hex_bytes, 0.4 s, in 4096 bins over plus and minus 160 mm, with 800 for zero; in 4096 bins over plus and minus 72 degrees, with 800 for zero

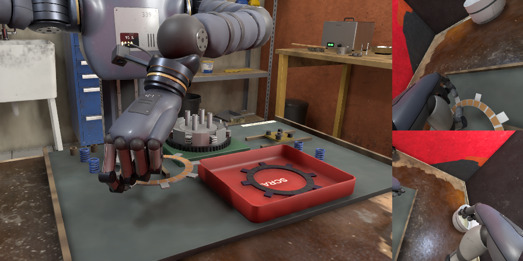R -341 -29 505, 0 100 0, 1 0 -100, 96, tips 15 -12 123, 21 106 124, 4 106 125, -13 107 122, -28 104 102. L -82 220 414, 0 100 0, 47 0 88, 11, tips 18 -29 107, 18 -64 108, 7 -44 65, -10 -41 58, -22 -41 52. Camera 268, 1 31 95, 100 -2 0

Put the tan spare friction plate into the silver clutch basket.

80080080080080080000080080080080080080080080080080080080080080080090BB296CB7F881BAEBFFF800800800800800800800800800800800800800800800
